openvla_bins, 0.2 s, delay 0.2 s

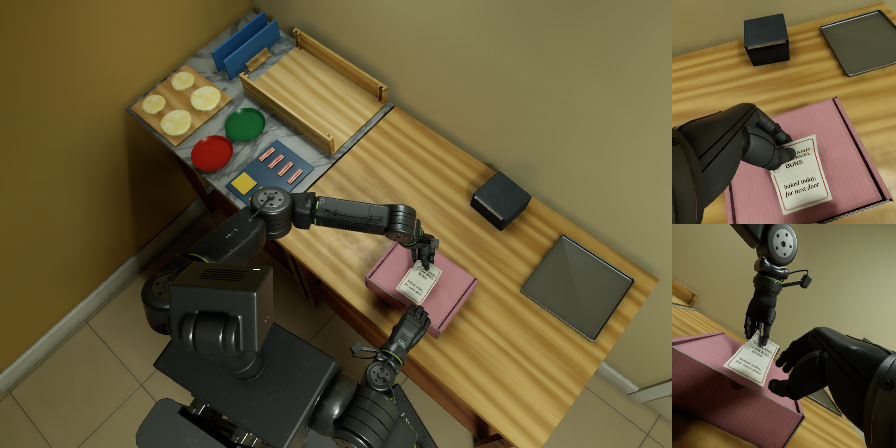R 182 219 1272, 31 -22 92, 49 -80 -36, 18, tips 13 23 105, 17 54 106, 4 54 106, -10 55 102, -24 56 92. L 234 105 1327, 16 87 47, -50 48 -72, 0, tips 13 -33 104, 18 -42 105, 3 -44 105, -10 -38 102, -23 -40 92. Base. Camera 1382, -7 -44 -90

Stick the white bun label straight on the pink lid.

128 128 128 128 128 128 42 128 124 129 128 131 128 128 129 129 128 128 128 128 128 128 129 129 129 128 128 128 1 128 128 128 128 128 128 128 128 128 128 128 128 128 128 128 128 128 128
